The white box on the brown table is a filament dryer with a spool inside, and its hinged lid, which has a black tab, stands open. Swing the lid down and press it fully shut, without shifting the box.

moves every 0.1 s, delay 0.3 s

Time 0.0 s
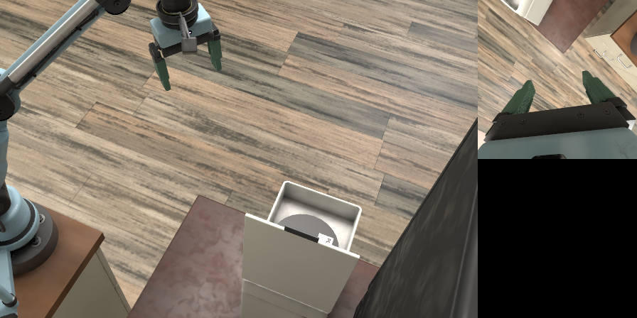C555 R480666418509600497410507456094

hold
R504499497500500499500
R510498491501499497494
R522495481502498493500
R534491470503496488490
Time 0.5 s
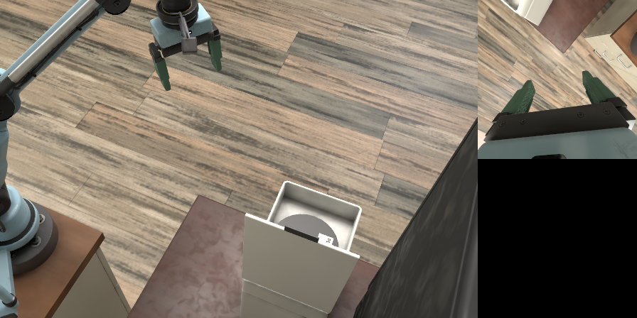C555 R480666418510599497410507456094

R541487462503495485500
R542484458502494483490
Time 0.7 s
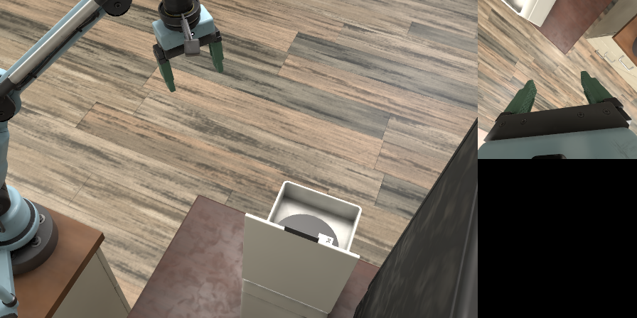C555 R484665415513599498411511455088

R541482455500494482500
R539480453497494481492
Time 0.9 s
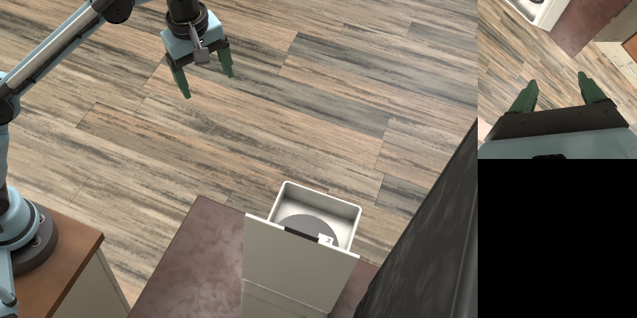C555 R492663408523597501414521453078

R536478450495494481500
R532476449494495481494
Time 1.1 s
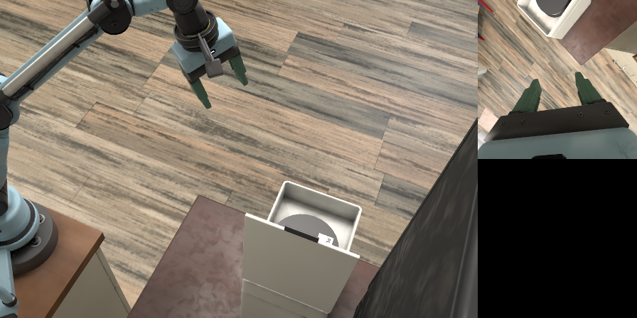C555 R500659399534594503419531449068

R528475446493497482500
R523475445491498484500
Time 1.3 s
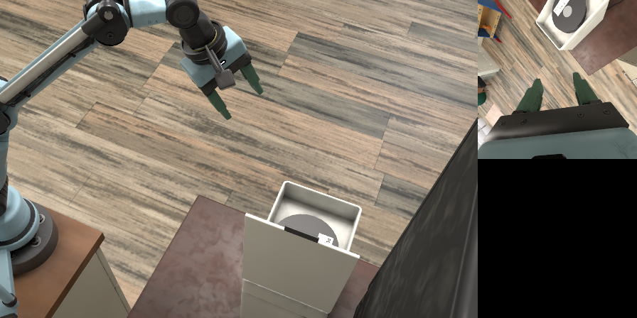C555 R509654387548588501427540444054

R518476443490499485500
R513477442490501487500
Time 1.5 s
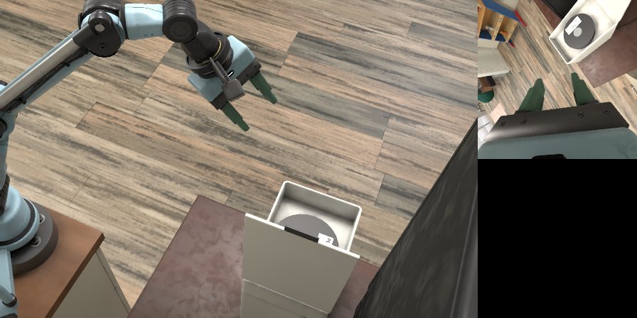C555 R513650379556583499432545442053

R509479440491503488500
R504481438491504490500
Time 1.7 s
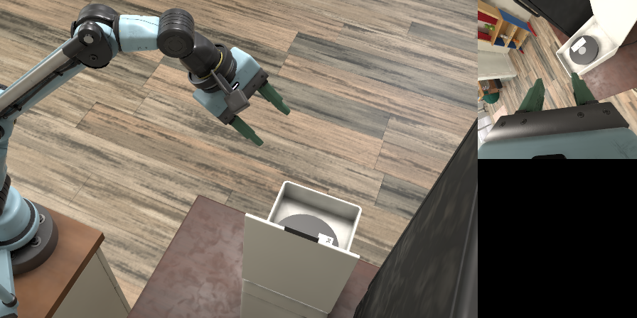C555 R516646368564577495437547438053

R498484438492506492500
R493488440493508495500
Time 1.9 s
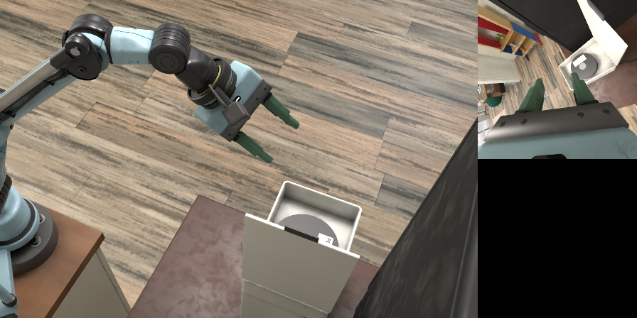C555 R518641357569571489440548436053

R492492451495508497500
R493496466498506498500
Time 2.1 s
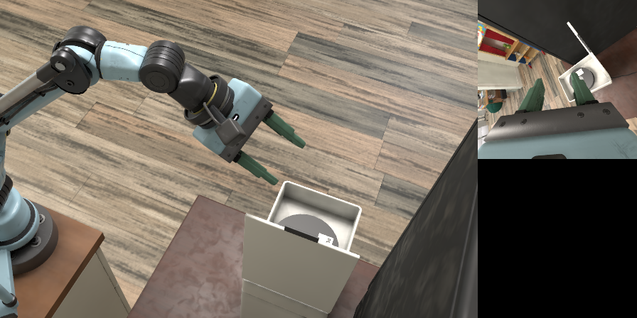C555 R518638342573566482441548436053

R495499482499504499500
R497500491
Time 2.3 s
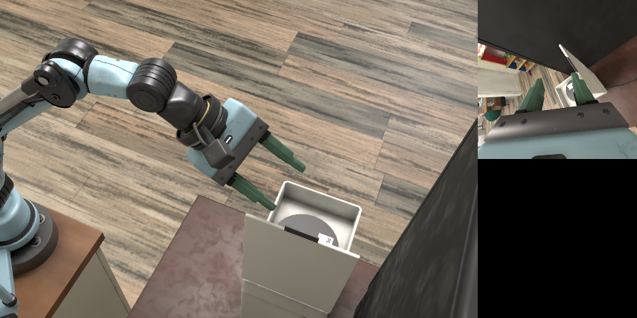C555 R517636334573564477439547437053

R499500496
hold
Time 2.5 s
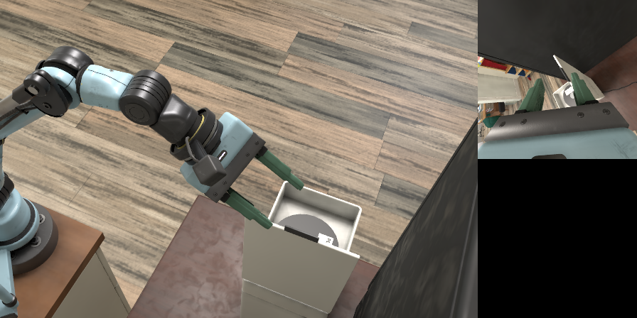C555 R516636330573563475437548438053

hold
R500501500
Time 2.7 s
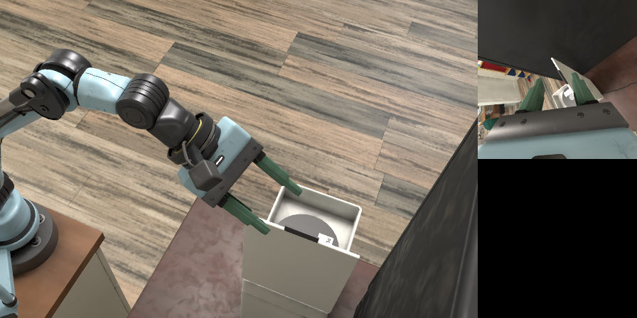C555 R515636329573563474437547439053

R502506500
R505513500
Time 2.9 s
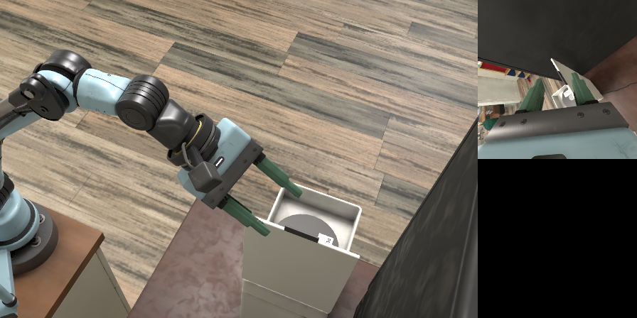C555 R515636329573563474437547439053

R510524499
R513532499
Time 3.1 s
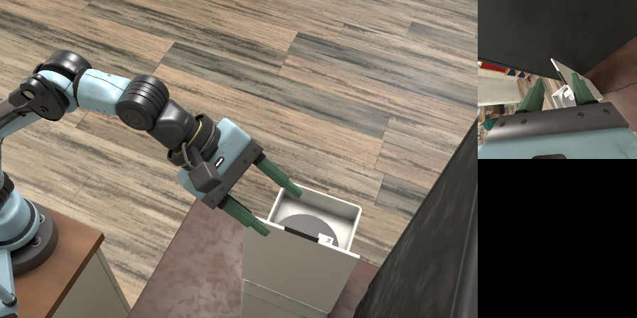C555 R516637328573563474437547439053

R515533498499500500500
R514527498499499500480
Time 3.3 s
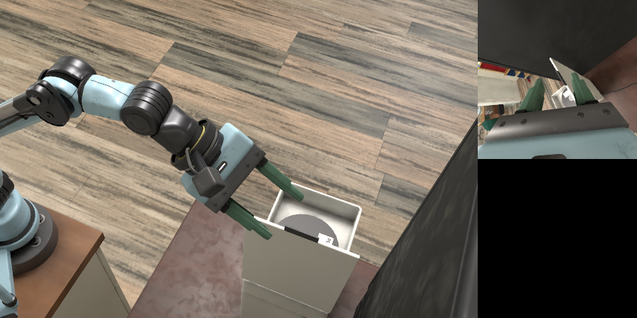C555 R517641328573563474437547439053

R512518500498498501500
R510511504498497502500
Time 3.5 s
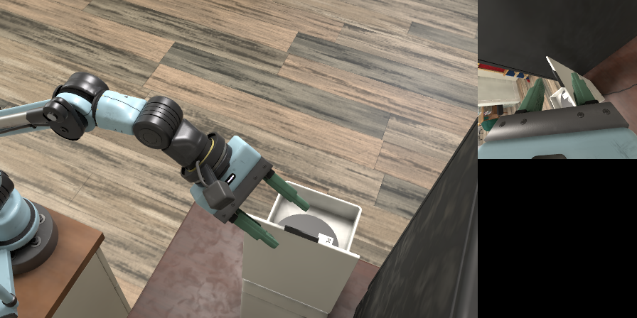C555 R520648328573563473437547438053

R508506510496496503500
R508503514495495504500
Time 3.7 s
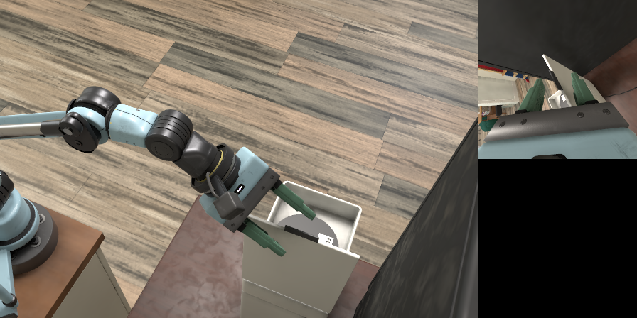C555 R523652328573563474438546437053

R509502518494493505500
R511503521492492506500
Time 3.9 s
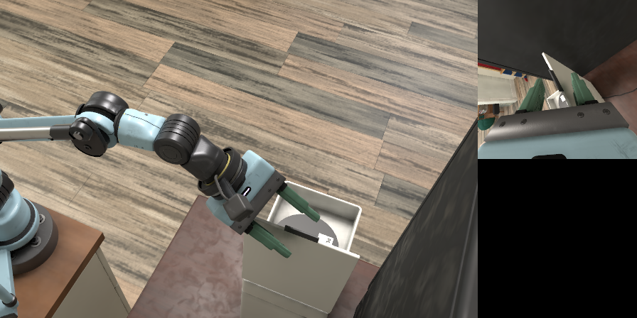C555 R524653329573564474438544435038

R513506526490490507500
R515508530489489508500
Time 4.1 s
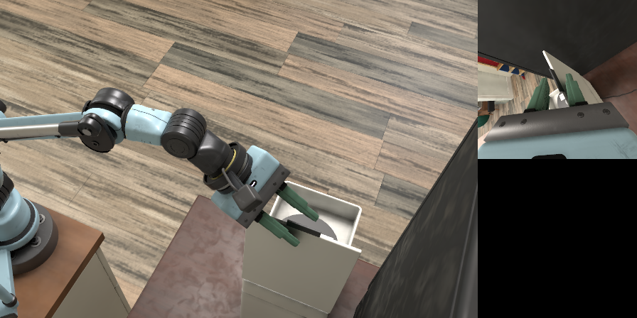C555 R526653333572565474440539430034

R516511532488488508500
R516513532487488508500
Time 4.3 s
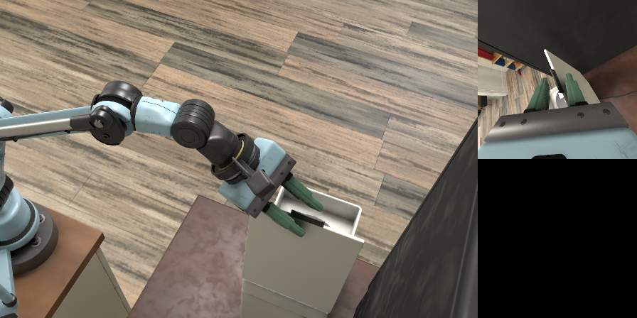C555 R529655339570567475444529423034

R516516532486487508500
R516518531486488508500
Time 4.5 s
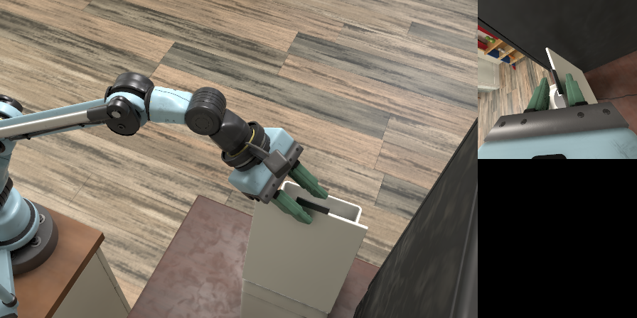C555 R532656344568568475447522418034

R516521530486488508500
R515524530486489508500
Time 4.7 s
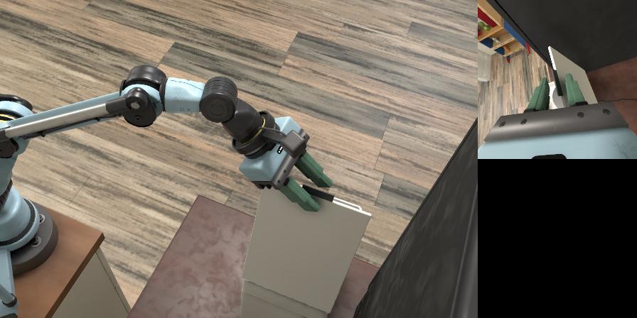C555 R535659350567570474454511412034

R515526530485489508500
R514528529485489507500
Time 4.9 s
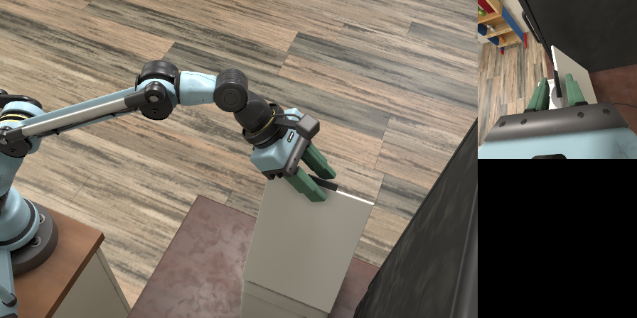C555 R538663356565571472461500408033

R513531528484490507500
R512533526484490507500
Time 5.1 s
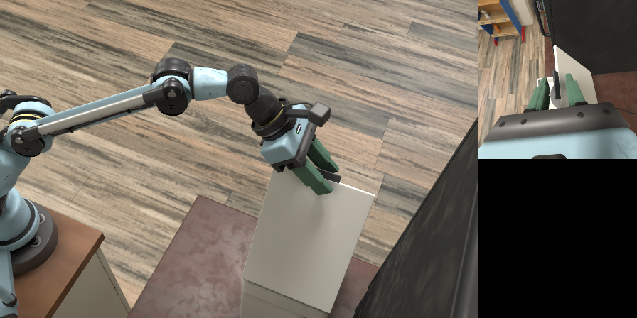C555 R541668362563571470468489406033

R511535525484491507500
R511536523484491507500
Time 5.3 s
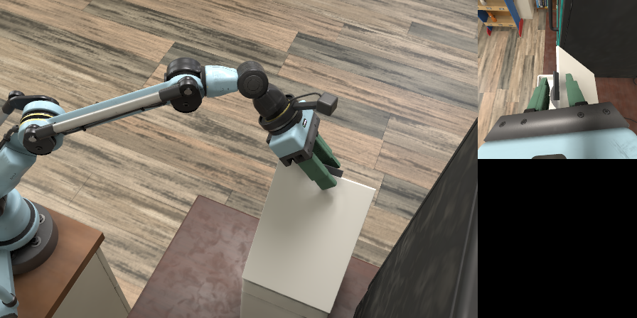C555 R544676369562571466477474406033

R509538521483492507500
R508540519482493506500
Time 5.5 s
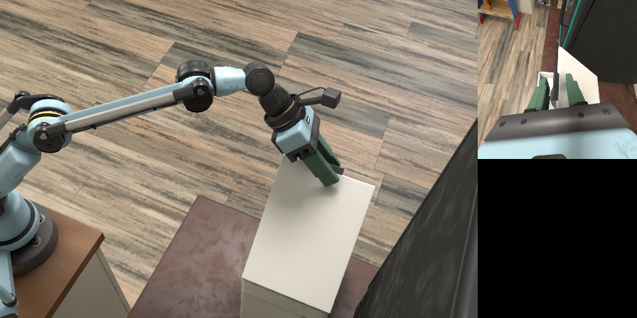C555 R545681372561570463483466408033

R506540515483494506500
R505539511485495505500
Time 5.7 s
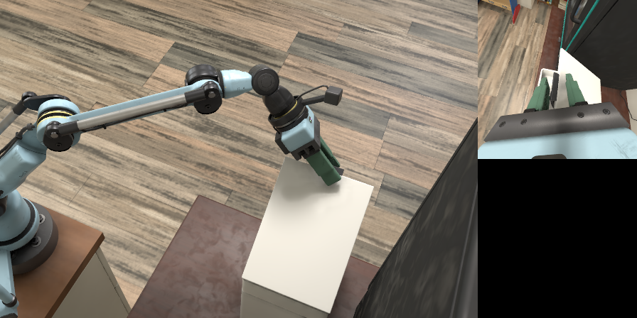C555 R547688376560568458490455411034

R503535507487496505500
R502530505490498504500
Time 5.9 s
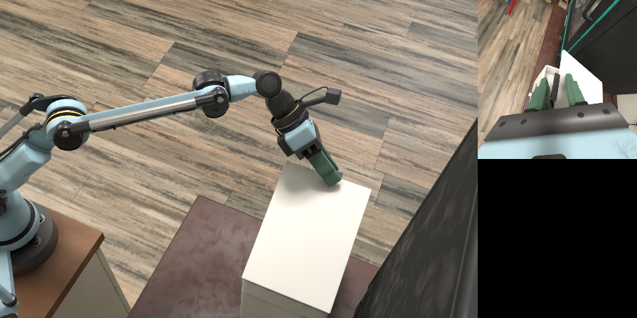C555 R549698380559564452497442419034

R501524502492499503500
R501519501493499502500
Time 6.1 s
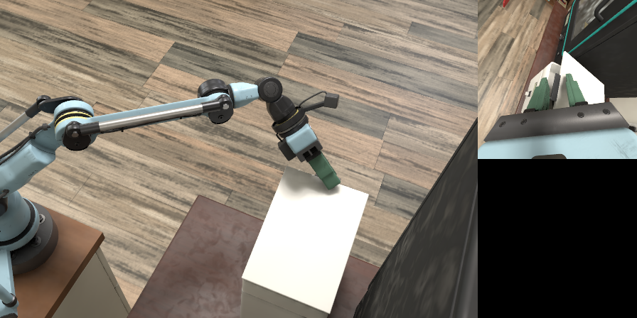C555 R550704381559562449500436423034

R500516500495499502500
R499514500
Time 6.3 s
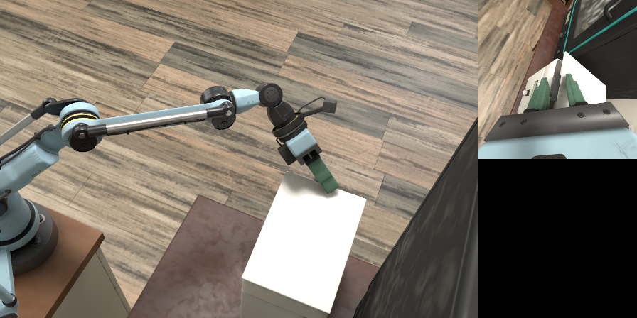C555 R550709382558560445502432427034

R499512500
R500510500
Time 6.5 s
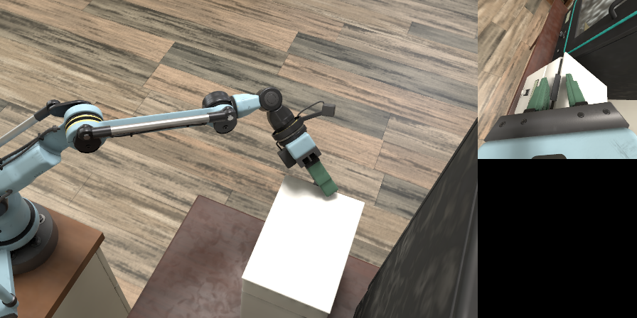C555 R550712382558559443503429430034

hold
hold
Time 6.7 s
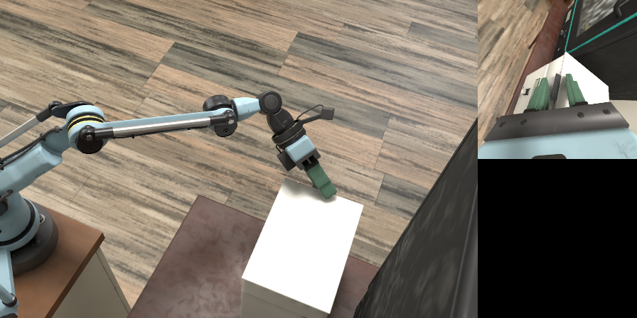C555 R550714382558558443504428430034

hold
R497502503502499500540
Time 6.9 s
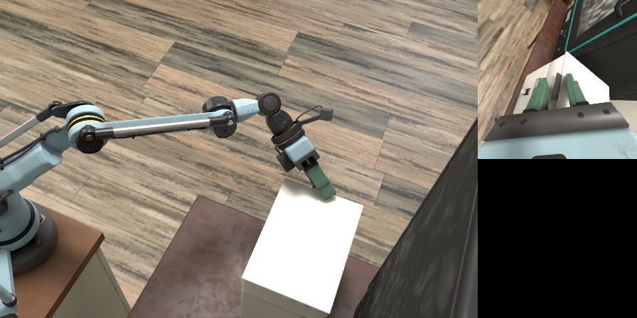C555 R550714382558557442503427431036

R492497508502498500540
R484486516503497501540
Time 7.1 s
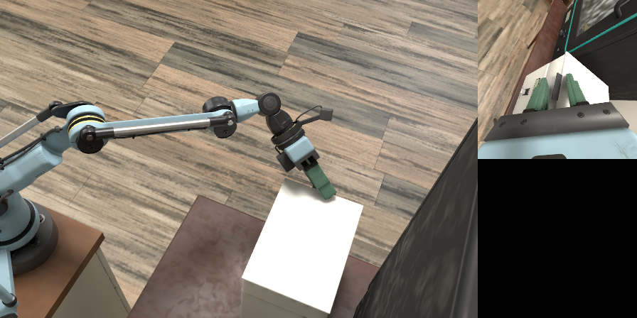C555 R550714382558557442503427432036

R479474522502496501540
R477466523501495500540
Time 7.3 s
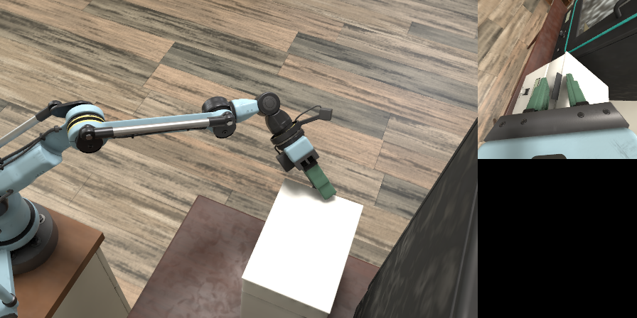C555 R548714383559557443504427431034

R479465521500495500540
R484471515500496500539
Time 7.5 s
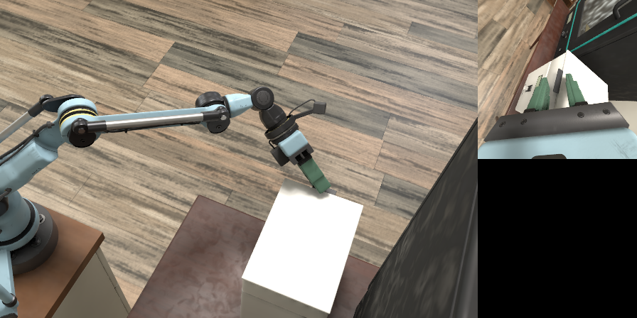C555 R545709387560559445506428430040

R490480510
R495490505500499500500
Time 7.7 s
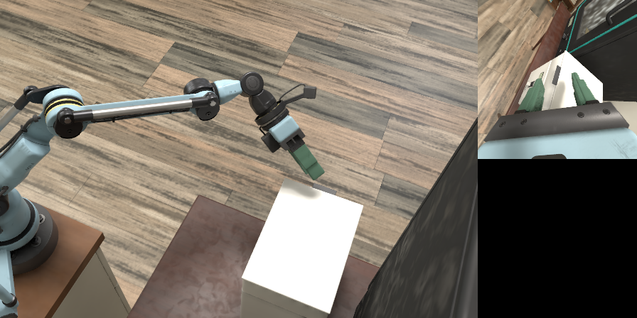C555 R540702392562558448509429431069

hold
hold
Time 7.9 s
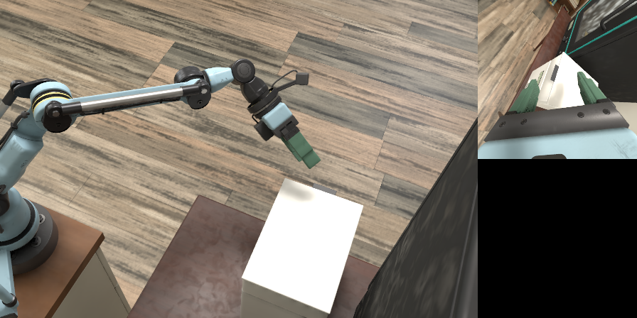C555 R538698394563559449510429431090

hold
hold
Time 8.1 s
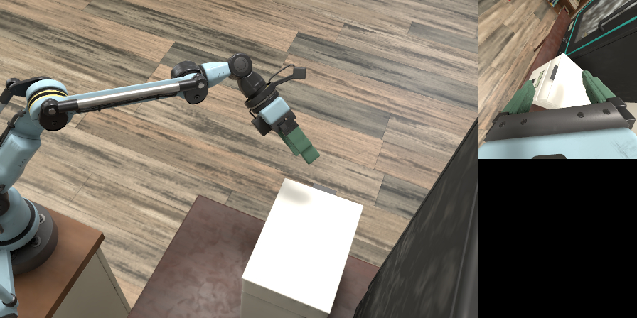C555 R537697394563559449510429431093

hold
hold
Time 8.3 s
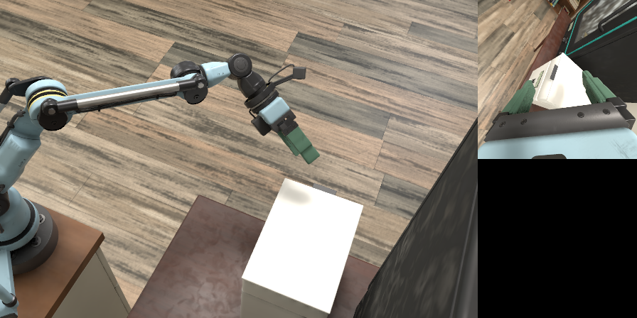C555 R537697394563559449510428431093

hold
hold
